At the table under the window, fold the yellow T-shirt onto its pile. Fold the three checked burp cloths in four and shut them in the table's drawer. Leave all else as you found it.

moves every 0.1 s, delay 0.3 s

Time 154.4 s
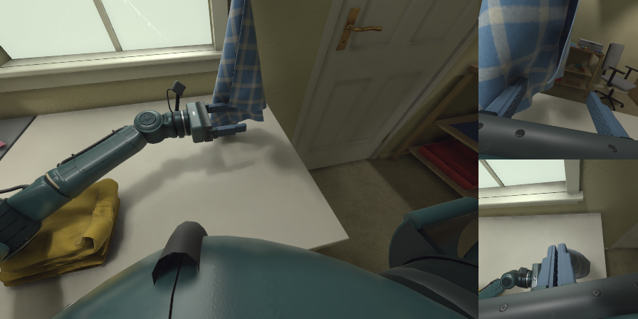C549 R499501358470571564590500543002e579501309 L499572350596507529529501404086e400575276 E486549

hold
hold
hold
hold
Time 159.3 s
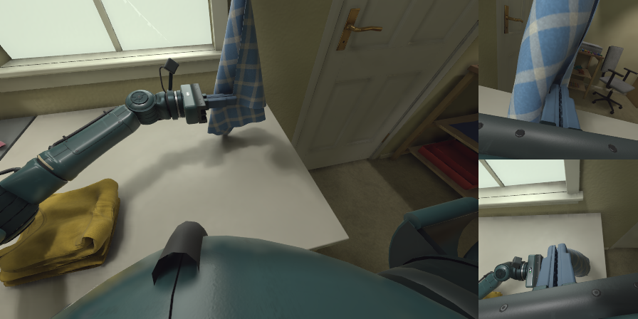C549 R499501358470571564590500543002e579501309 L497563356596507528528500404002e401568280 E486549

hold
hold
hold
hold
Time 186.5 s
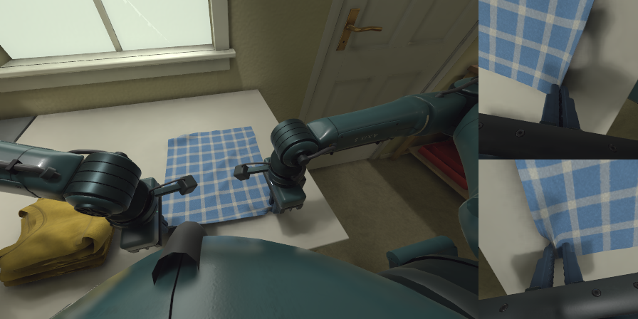C549 R520607302501600500478500598011e594542311 L456601287497599514522514404002e388521274 E486549

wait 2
R501502499499500500497
hold
R500503500500500500497
hold
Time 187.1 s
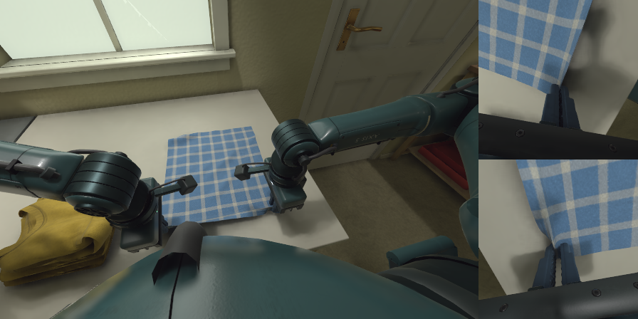C549 R520607302500600500478500598009e595542311 L456601287497599514522514404002e388521275 E486549

R501502500
hold
hold
hold
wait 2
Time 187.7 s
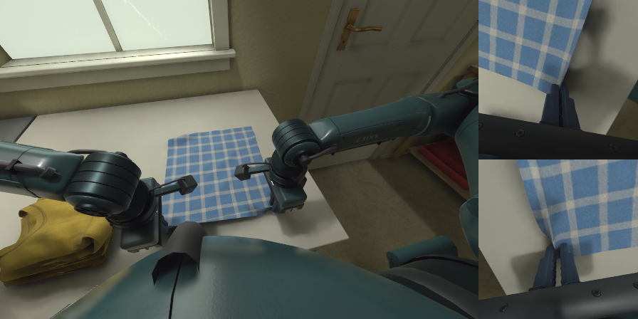C549 R520607302500600500478500598008e595542311 L456601287497599514522514404002e388521274 E486549

hold
hold
R500501500
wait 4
R500499500
R500496499
R500492499
R500491500499500500500
R499491500
R499491500
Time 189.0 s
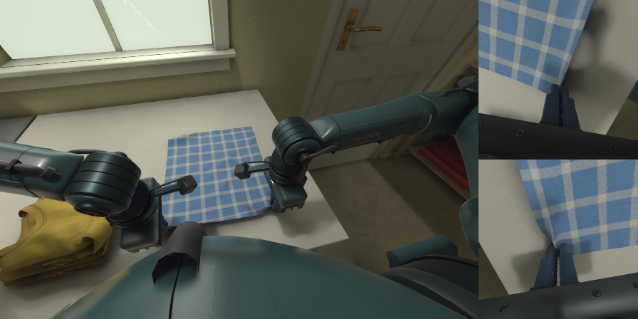C549 R520605302500600500478500598003e595542311 L456601287496599514522514404002e388521274 E486549

R499493500
R500495500
R500497500
hold
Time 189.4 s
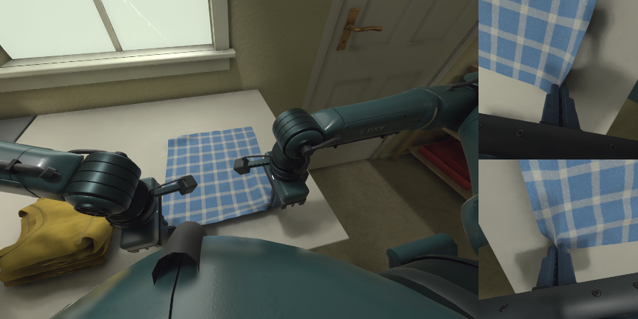C549 R520601302500600499478500598003e595540311 L456601287496599514522514404002e388521274 E486549

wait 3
L500499499
R500497498501500500500 L500495498
R500493496 L501490497
R501489495502500500500 L501485496
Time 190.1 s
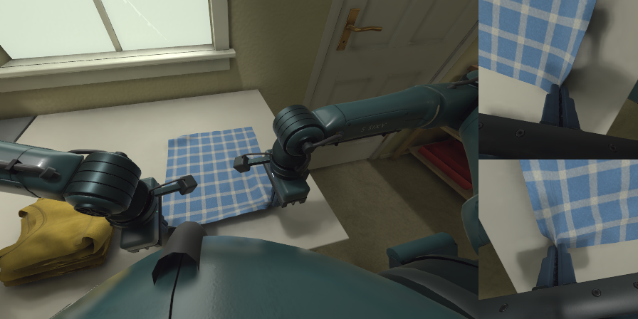C549 R520600302500600499478501598003e595540311 L456601287496599514522514404002e388521274 E486549

R502487494503500500500 L501481494499501500500e498484493
R502485494504500501500 L501479493
R501483494503500501500 L501478494
R501483494502500500500 L501479495499500499500
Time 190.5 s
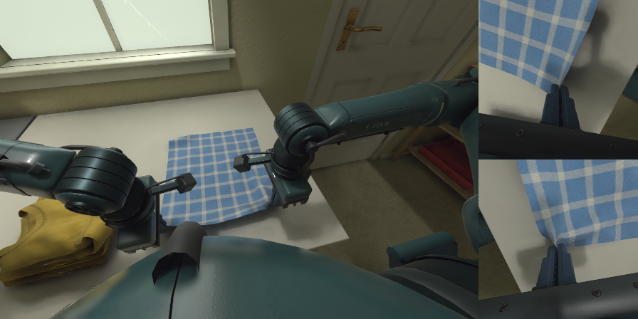C549 R520598301500600501478499598003e595538311 L457597285497599514522514404002e388519273 E486549

R501483494 L501479495498500499500
R501482494499500500500 L501479494496500499500
R501481494498500500500 L501478495496500499500
R501481494498500499500 L501478495496500499500
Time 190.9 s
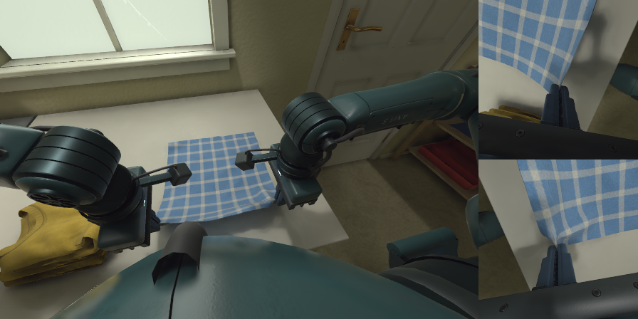C549 R521591298499600506478494597003e595535311 L457588283497599513521513403002e387512270 E486549

R501481494498500499500 L501478495496500499500
R501480495498500499500e500487499 L501479495496500499500
R501479496498500500500e501486497 L501479496496500499500
R501480496498500500500 L501480497496500499500
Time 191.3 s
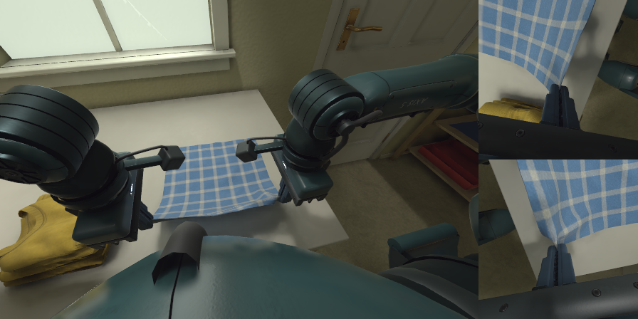C549 R521582295500600504478496597003e595530311 L458577280499600507521507403002e385508265 E486549

R501483496 L500483497496500500500
R501487497499500499500 L500487498
R500491499499500499500 L500491499498500500500
R500496500499500500500
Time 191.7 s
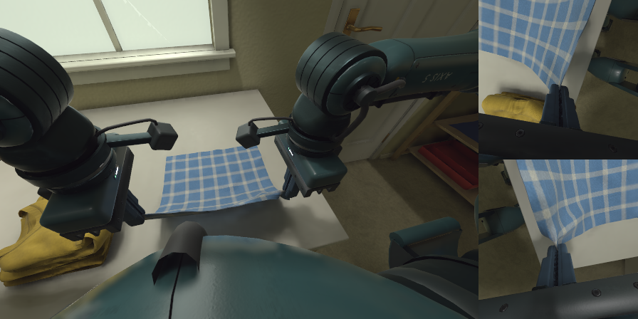C549 R521574293500600501478499598003e595525310 L458570279500600502521502402002e385506263 E486549

R500499500 L500499500
hold
hold
hold
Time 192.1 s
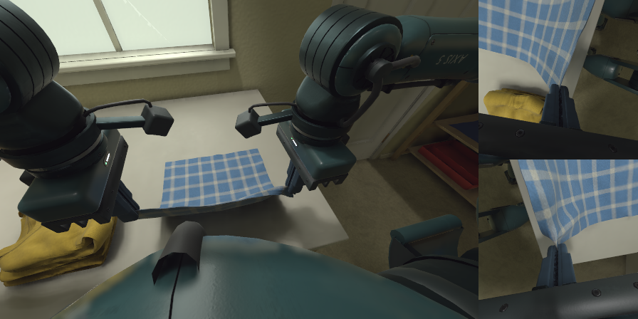C549 R522570292501600500478500598003e595523309 L458565278500600499522499402002e385505262 E486549

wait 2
R499501506498500500500 L499501506499500499500e500500500
R498502513497500499500 L497502513497500499500e500502502
R496503521495500499500 L495503521496500499500
R495504525494500499500 L494504526495500499500
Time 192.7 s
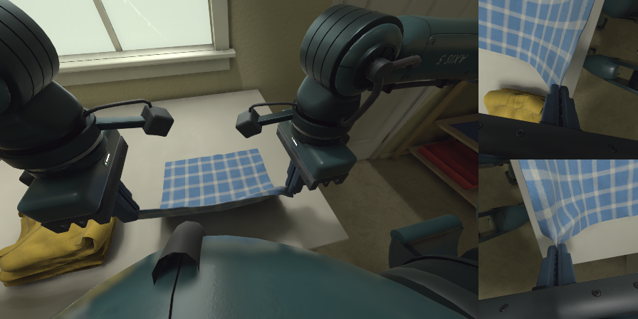C549 R522570292500600500478500598003e595524309 L458566278500600499521499402002e385505263 E486549

R495504526493500498500 L494505527495500499500
R495505526493500498500 L494506528495500499500
R495506526493500498500 L494506527495500499500
R495506525493500499500 L494506527494500499500
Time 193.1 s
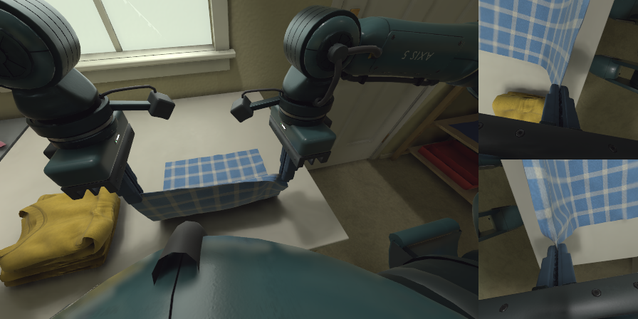C549 R520572301502600491478509597003e594527310 L456567287502600493522493403002e385508264 E486549

R495506525493501499500 L494507527494500498500
R495506524493500498500 L494508527494500498500e508507512
R495507524492500498500 L493509527493500499500
R496508523492500498500 L494509527493500499500
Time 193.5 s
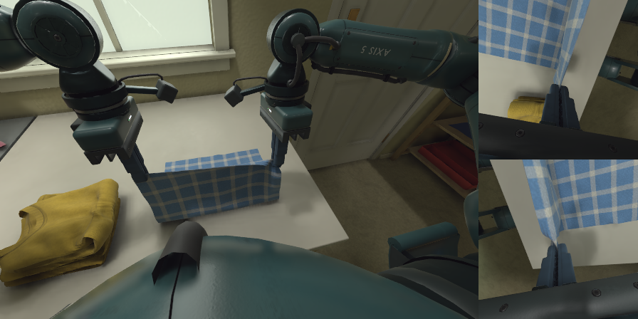C549 R518574312504598480478520596003e591530313 L453569299504599484521484404002e386512269 E486549

R496509523493500498500 L494510526493500498500
R496509522493500498500e483501507 L494511525494500498500
R496510521492500498500e484498506 L494512523494500499500
R496511520492500498500e482496506 L495513522494500499500
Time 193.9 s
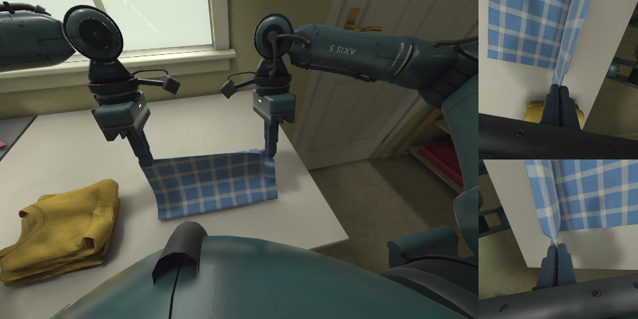C549 R516577322507595469479532592003e585533316 L451573311506596474521473406002e390516275 E486549

R497513519493500498500 L496515522493500499500
R497515518493500498500 L495518521493500499500
R497518517493500498500e479506506 L496520520494500499500
R497519516493500498500e478503505 L496522519494500499500
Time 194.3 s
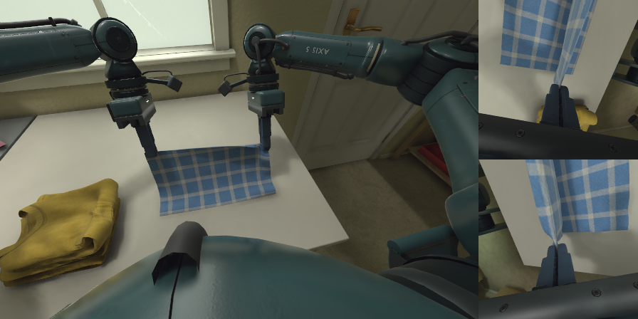C549 R514581331509590458481543588003e577532319 L449578321508593465520464409002e396521281 E486549

R498520515493500498500e477507505 L496523518494500499500
R498521515492500498500e476514504 L496523517494500498500
R498521513492500499500e474512504 L496524515495500499500
R498521512493500498500e472510502 L496525513496500499500
